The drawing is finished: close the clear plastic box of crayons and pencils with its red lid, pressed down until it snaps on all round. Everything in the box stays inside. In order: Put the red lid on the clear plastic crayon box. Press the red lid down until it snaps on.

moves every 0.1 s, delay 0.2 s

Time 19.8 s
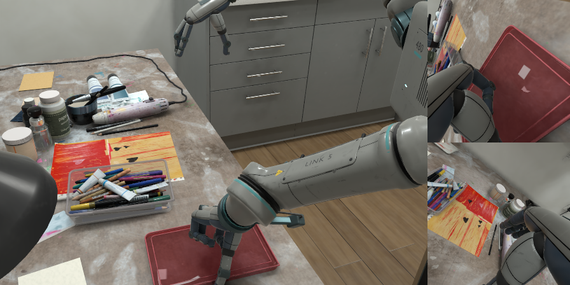C532 R494583487500600500402500483093t515490622i521603619m504605623r487605619l472601598e590523539 L500645382474594476530484406089t507519617i519469574m503360597r492474568l481471565e575544334

L500497499t505497502
L500495500t504495501
L500493500t503493501
L498489501500501500500
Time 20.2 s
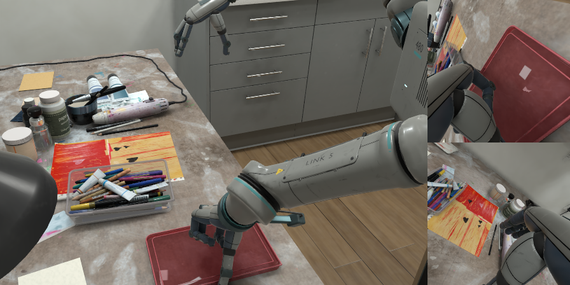C532 R494583487500600500402500483093t515490622i521603619m504605623r487605619l472601598e590523539 L501644382475594476530484406090t513521618i519469574m504362599r492474568l481471565e575543333

L497484503
L494478504501501500500t497501500
L491473506502501501500t495503500
L485471510502502501500t494504500
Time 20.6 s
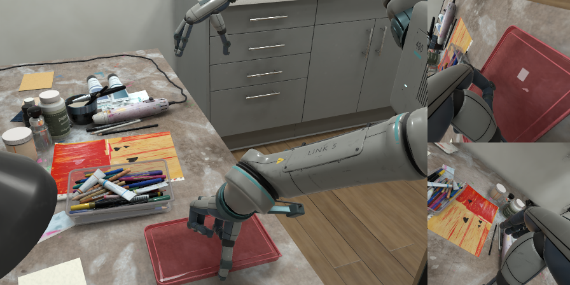C532 R494583487500600500402500483093t515490622i521603619m504605623r487605619l472601598e590523539 L500639383474594476529484406088t516518618i519469574m504361598r492474568l481471565e577542333

L478470514502502501500t494501500
L472477518503502501500t496497501
L468484521503503502500t499492502
L466491523502503502500
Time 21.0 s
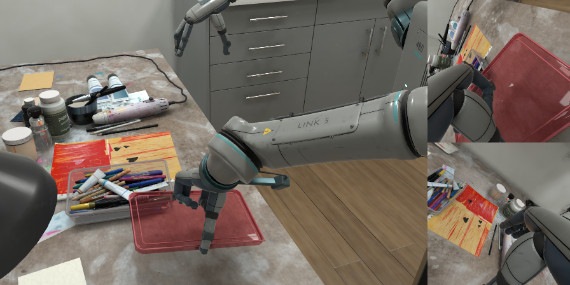C532 R494583487500600500402500483093t515490622i521603619m504605623r487605619l472601598e590523539 L490625389472594481526489404091t510523617i519469574m504364600r492474568l481471565e574541335

L465496524502502501500
L464500524503502501500t500498500
L464502524503502502500t501498500
L464503523502502502500t501496500
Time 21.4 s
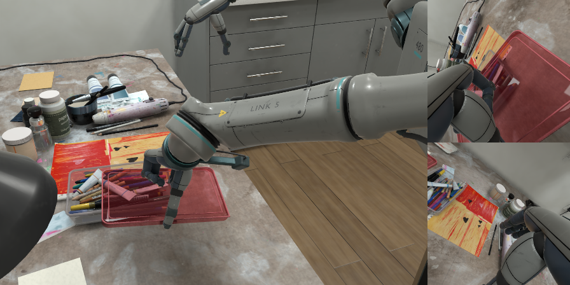C532 R494583487500600500402500483093t515490622i521603619m504605623r487605619l472601598e590523539 L477623398471594485523492403089t511519618i519469574m504362599r492474568l481471565e565543342

L466504522502501502500t501495500
L471506520
L475507517
L480507513
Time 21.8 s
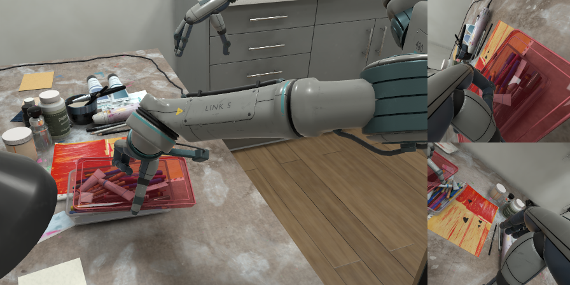C532 R494583487500600500402500483093t515490622i521603619m504605623r487605619l472601598e590523539 L461624409469594489521495402088t514518618i519469574m504361598r492474568l481471565e554550354

L486506509500500501500
L493503504
L498501501
L500500500500500501500
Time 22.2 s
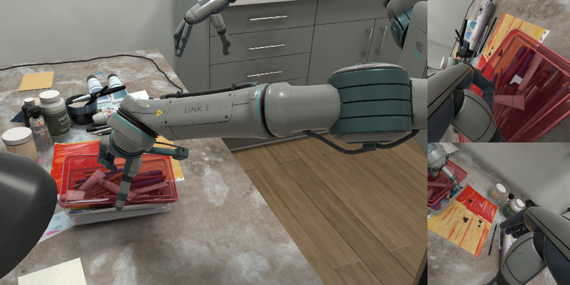C532 R494583488500600500402500483093t515490622i521603619m504605623r487605619l472601598e590523539 L454627414468594489521496402087t514517618i519469574m504361598r492474568l481471565e548557364

hold
hold
L499502502501500499500
L499504505501500497500
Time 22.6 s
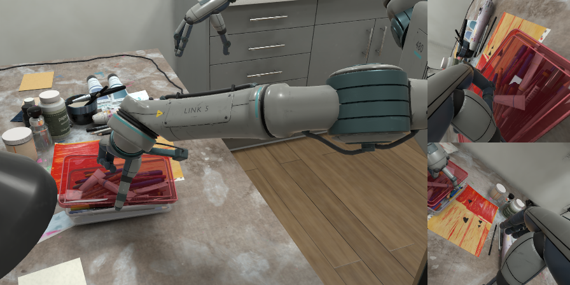C532 R494583487500600500402500483093t515490622i521603619m504605623r487605619l472601598e590523539 L454627414468594489521496402087t514517618i519469574m504361598r492474568l481471565e548557364

L498507508501500495500
L497509509501499494500
L497510508501499495500
L498511507501500496500
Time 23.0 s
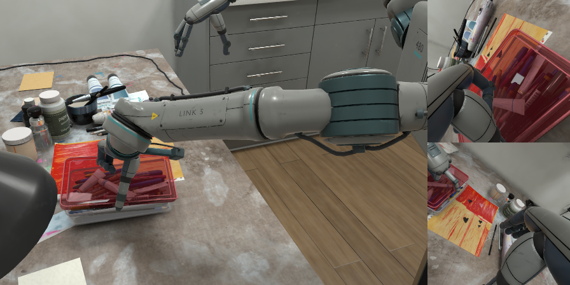C532 R494583487500600500402500483093t515490622i521603619m504605623r487605619l472601598e590523539 L453630416473596491521496402087t514517618i519469574m504361598r492474568l481471565e546560368

L499510505501500498500
L499509503501500499500
L500508501
L500506500
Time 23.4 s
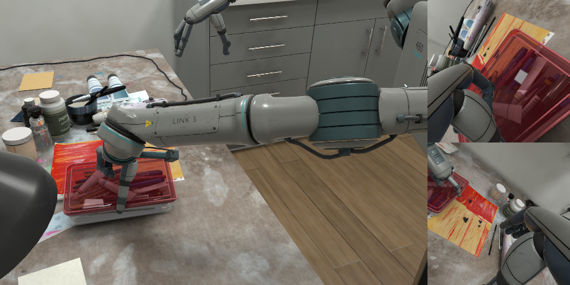C532 R494583487500600500402500483093t515490622i521603619m504605623r487605619l472601598e590523539 L452634419478597492521497402087t514517618i519469574m504361598r492474568l481471565e544565374

L500503500
hold
hold
Lt499504501m500494495
